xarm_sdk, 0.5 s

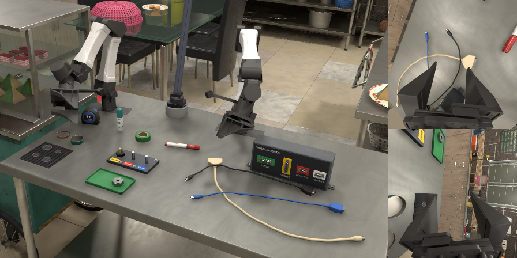R 402 -254 139, 86 42 -30, 22 22 95, 75. L 361 280 136, 47 -21 -86, -87 -27 -41, 68. Camera 1704 572 887, -85 -24 -47, -29 96 3
right.set_servo_cartesian([402.4, -254.1, 138.7, 107.3, 5.7, 118.0])
right.set_gripper_position(850)
left.set_servo_cartesian([360.8, 280.2, 136.2, -154.3, -18.2, -81.3])
left.set_gripper_position(771)

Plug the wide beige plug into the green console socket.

right.set_servo_cartesian([451.3, -208.8, 136.7, 110.3, 38.6, 135.0])
left.set_servo_cartesian([354.7, 268.1, 113.4, -154.8, -7.4, -97.7])
